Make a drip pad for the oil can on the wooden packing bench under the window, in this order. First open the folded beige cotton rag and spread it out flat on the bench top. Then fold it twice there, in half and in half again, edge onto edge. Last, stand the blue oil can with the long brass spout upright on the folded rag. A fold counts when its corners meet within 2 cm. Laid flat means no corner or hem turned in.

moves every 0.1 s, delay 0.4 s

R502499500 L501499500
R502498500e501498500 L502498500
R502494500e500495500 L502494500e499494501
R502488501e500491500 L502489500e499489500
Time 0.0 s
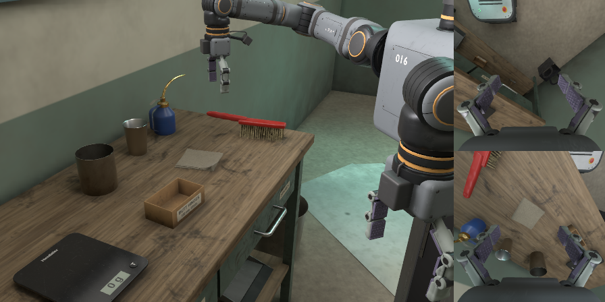C526 R493595539500600500531500405106e563554579 L555596353501600500530500405106e631511351

R502481501e500483500 L501482500e499481500
R502475501e500475500 L501475500e498475501
R502469500e502462500 L501468499e499470502
R502464500e504450499 L501464499e499467503
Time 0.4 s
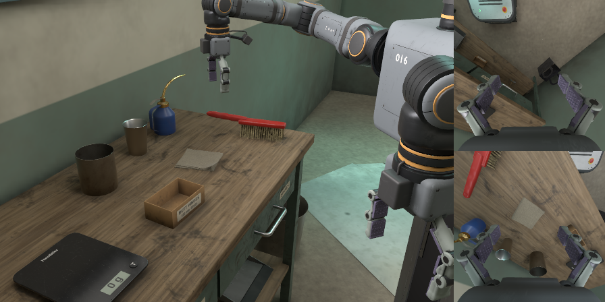C526 R493595539500600500531500405106e563553579 L555595353501600500530500405106e631511351

R502463500e504448498 L502463499e500466503
R502465500e502456499 L502466500e499467502
R502467500e501464499 L502468500e499468501
R502469500e500467500 L501469500e498468501
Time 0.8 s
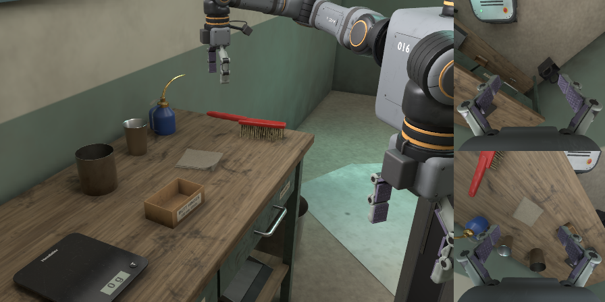C526 R493588539500600500531500405106e563547579 L555589353501600500530500405106e631505351

R501468501e500466500 L501469500e499468501
R502468501e500466500 L501468500e499468501
R502469500e500469500 L502469500e499469501
R502470500e499474500 L502470500e499470500
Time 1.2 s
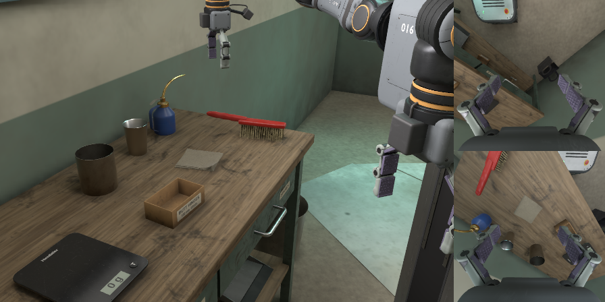C526 R493577539500600500531500405106e564533579 L555577353501600500530500405106e632495352

R502469500e500468500 L502469500e499469501
R502470500e500469500 L501470500e498469500
R502469500e500469500 L501470500e498469501
R502470500e500471500 L501470500e498469500
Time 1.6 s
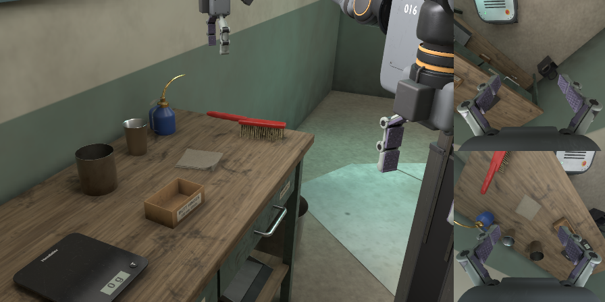C526 R493567539500600500531500405106e564523578 L555568353501600500530500405106e632486352

R502469500e500469500 L502469500e499469500
R502469501e500469500 L502469500e499469500
R502468501e500467500 L502468500e499468501
R502468501e500467500 L502468499e498468501
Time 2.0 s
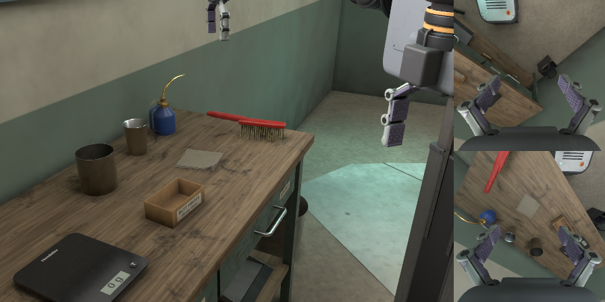C526 R493560539500600500531500405106e564515579 L555560353501600500530500405106e632476352

R502468500e500470500 L501469499e498468501
R502471500e498480501 L501472499e498470499
R502476500e496491501 L501477500e497473498
R502483500e497495501 L502483500e498480498
